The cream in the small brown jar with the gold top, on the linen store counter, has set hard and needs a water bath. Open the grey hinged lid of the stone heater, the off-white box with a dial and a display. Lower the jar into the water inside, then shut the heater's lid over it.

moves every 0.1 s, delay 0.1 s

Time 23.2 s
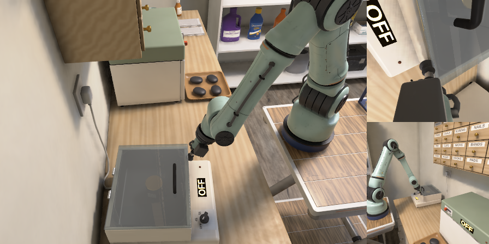C544 R504680393455589491411454495040e570554394

R506501501
R508501501501499500500
R510500500
R511499500501499500500
R508499501
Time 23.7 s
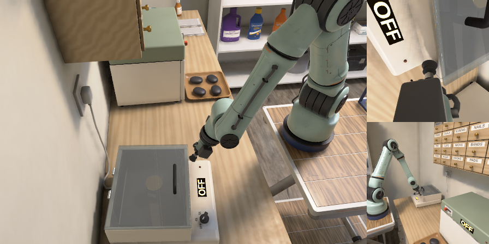C544 R508681393455589492411455493040e571554393

hold
hold
hold
R505489500498500500500
R509478500495500499500
R511469501493501499500
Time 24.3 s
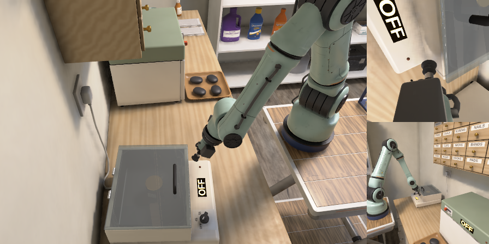C544 R509680394455589491411455493040e574553394

R510464501492501498500
R508461500491500498500
R506462500491500498500
R504466501492500498500
R503473500494500498500
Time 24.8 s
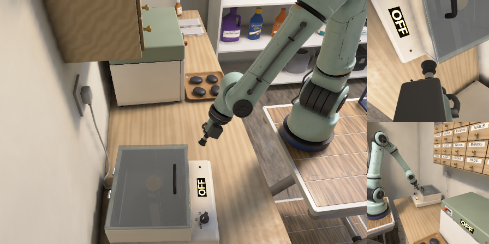C544 R514661394458588478410457501040e590543411

R502485500
hold
R501499500499500500500
hold
hold
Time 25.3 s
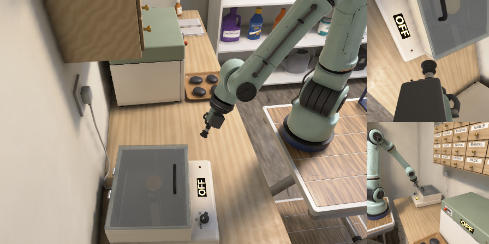C544 R514654394460587473409459503040e596541417

hold
hold
hold
hold
hold
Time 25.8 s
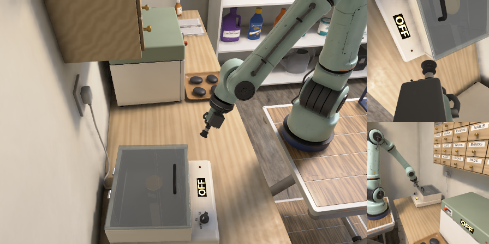C544 R514654394460587473409459503040e595541417

hold
hold
hold
hold
hold
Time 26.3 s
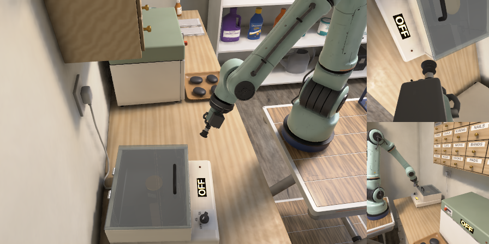C544 R514654394460587473409459503040e595541417

done
